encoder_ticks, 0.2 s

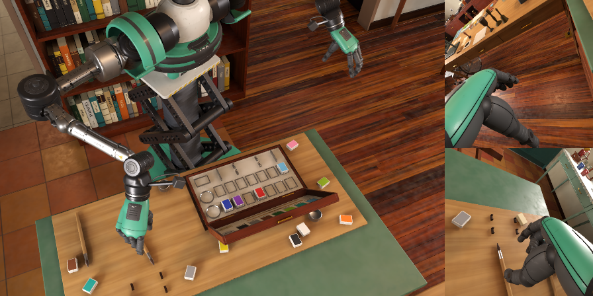R joints 58 96 -57 110 56 -73 80, 443 -533 98, 0 1 -100, 55 -84 -1, 36, tips 15 11 125, 15 82 125, 6 43 74, -10 41 66, -21 39 59. L joints 94 94 -82 128 70 -63 39, 448 342 148, 1 0 -100, -100 -1 -1, 96, tips 15 12 123, 21 -106 124, 4 -106 125, -13 -107 122, -28 -104 102. Torso joints 241. Base. Camera 903 -722 1075, -42 44 -79, 72 69 0
2711,3142,1394,3304,2680,1214,2958,36,15,11,125,15,82,125,6,43,74,-10,41,66,-21,39,59,3113,3121,1115,3506,2846,1332,2494,96,15,12,123,21,-106,124,4,-106,125,-13,-107,122,-28,-104,102,241,0,0,2048

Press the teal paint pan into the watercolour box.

2772,3166,1320,3231,2692,1252,2919,36,15,11,125,15,81,125,6,43,74,-10,41,67,-21,39,59,3112,3120,1114,3506,2844,1333,2494,96,15,12,123,21,-106,124,4,-106,125,-13,-107,122,-28,-104,102,242,0,0,2048
